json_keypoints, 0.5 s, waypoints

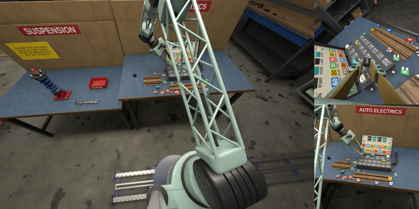R 928 -23 990, -3 -68 -73, -67 56 -49, 26. Base. Camera 52 203 1585, 57 -5 -82, -9 -100 0
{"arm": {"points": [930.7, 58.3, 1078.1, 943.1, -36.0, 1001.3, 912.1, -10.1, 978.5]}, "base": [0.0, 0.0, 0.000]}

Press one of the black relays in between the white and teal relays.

{"arm": {"points": [980.2, 32.7, 1052.7, 998.9, -51.0, 966.8, 962.6, -47.9, 963.6]}}
